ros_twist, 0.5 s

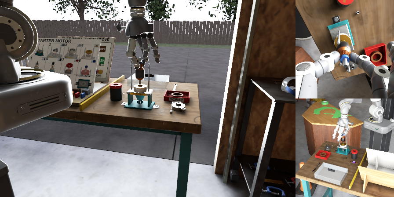R 509 -59 192, 7 -1 -100, 100 1 7, 17, tips 0 -22 175, 30 97 176, 0 18 177, -30 95 176. Base. Camera -167 -529 329, 79 50 -34, 54 -84 1

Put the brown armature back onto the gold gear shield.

twist: {linear: {x: 0.000, y: -0.001, z: -0.006}, angular: {x: 0.00, y: 0.00, z: 0.00}}
gripper: {position: 0.002}
thumb: {thumb_x: 0.000, thumb_y: 0.000, thumb_z: 0.000}
index: {index_x: 0.000, index_y: 0.000, index_z: 0.000}
middle: {middle_x: 0.000, middle_y: 0.000, middle_z: 0.000}
ring: {ring_x: 0.000, ring_y: 0.000, ring_z: 0.000}
cmd_vel: {linear: {x: 0.000, y: 0.000}, angular: {z: 0.000}}
